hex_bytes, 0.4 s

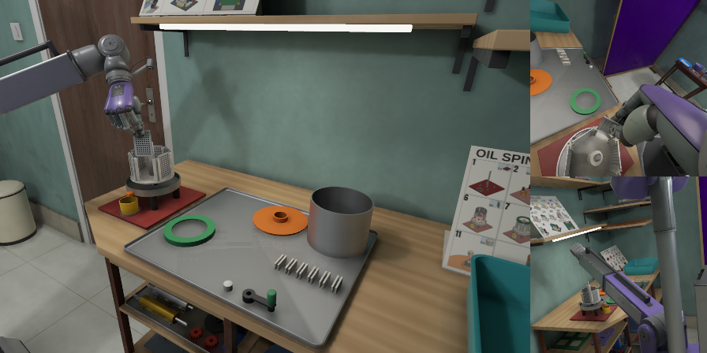R -334 239 844, 26 96 13, 6 12 -99, 0, tips 14 39 122, 21 52 120, 4 53 121, -9 31 78, -18 32 70. Base. Camera 484, 1 39 92, 100 -3 0

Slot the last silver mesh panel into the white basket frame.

7F280B8218127FB824FFF800800800800800800800800800800800800800800800800800800
